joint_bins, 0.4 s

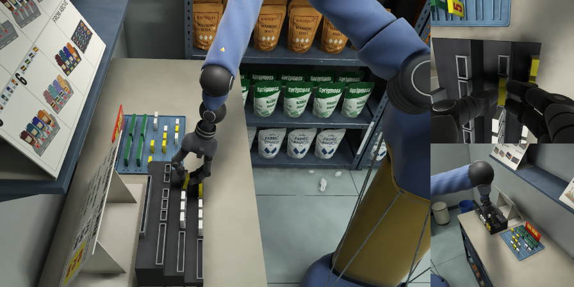R joints 47 128 -86 129 -40 -12 -19, 228 -798 132, 18 -21 -96, -32 91 -26, 8, tips 0 -16 176, 15 14 178, -15 14 178. Torso joints 812. Base. Camera 947 -506 1037, -69 -20 -70, -32 95 5

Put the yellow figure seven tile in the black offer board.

119 119 143 111 108 163 129 0 128 128 128 128 128 128 128 128 128 128 128 128 128
